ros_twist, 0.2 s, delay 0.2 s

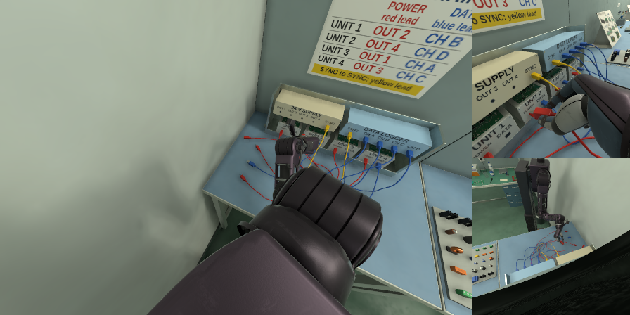R 217 -556 1030, 46 -61 -65, -79 -61 2, 3, tips 15 28 104, 15 48 106, 5 38 53, -9 36 47, -18 35 43. Base. Head -45 55. Camera 100 -54 1525, 41 -40 -82, -71 -71 0

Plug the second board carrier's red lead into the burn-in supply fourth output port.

twist: {linear: {x: 0.014, y: -0.115, z: 0.017}, angular: {x: -0.12, y: -0.09, z: -0.66}}
gripper: {position: 0.000}
thumb: {thumb_x: 0.000, thumb_y: 0.000, thumb_z: 0.000}
index: {index_x: 0.000, index_y: 0.000, index_z: 0.000}
middle: {middle_x: 0.000, middle_y: 0.000, middle_z: 0.000}
ring: {ring_x: 0.000, ring_y: 0.000, ring_z: 0.000}
little: {little_x: 0.000, little_y: 0.000, little_z: 0.000}
cmd_vel: {linear: {x: 0.000, y: 0.000}, angular: {z: 0.00}}
head: {pan: 0.00, tilt: 0.00}
